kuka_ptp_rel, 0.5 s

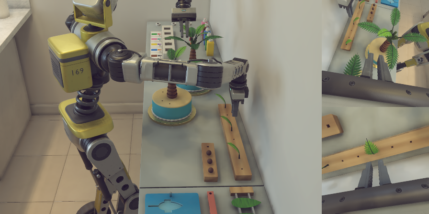R joints 94 50 -112 85 -86 72 -115, 495 -305 119, 0 0 -100, 52 85 0, 14. L joints 113 28 -119 69 -19 80 88, 483 69 328, -32 -63 -71, -88 47 -2, 11. Torso joints 454. Base. Camera -409 -1335 1001, 40 74 -54, 87 -48 -1

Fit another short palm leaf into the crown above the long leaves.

R: PTP_REL {A1 -1.56, A2 -0.67, A3 -0.15, A4 -1.80, A5 -0.01, A6 -0.95, A7 -2.80}
L: PTP_REL {A1 -0.03, A2 -0.08, A3 0.01, A4 -0.12, A5 0.02, A6 0.05, A7 0.00}
